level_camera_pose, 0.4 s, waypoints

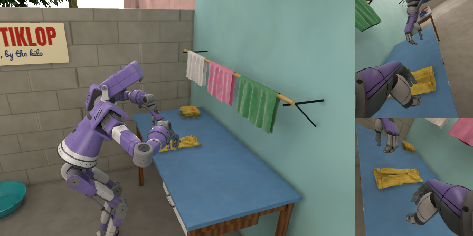R -16 882 1472, 0 100 -1, 53 1 85, 33, tips 15 23 125, 21 71 125, 4 71 125, -13 71 121. L -130 881 1743, 0 100 -1, -73 1 68, 33, tips 15 -23 124, 21 -71 125, 4 -71 125, -13 -71 122. Base. Camera 1804, 1 42 91, 100 -3 0
R496721618500600499553501585033t500500500i500500500m500500500r500500500 L467720686500600499427501568033t500500500i500500500m500500500r500500500 B500500500

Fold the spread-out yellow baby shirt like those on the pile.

R485725636498599512564492576033t500499500m500499500 L467725680507599488406510531031t500499500i500501500m500501500
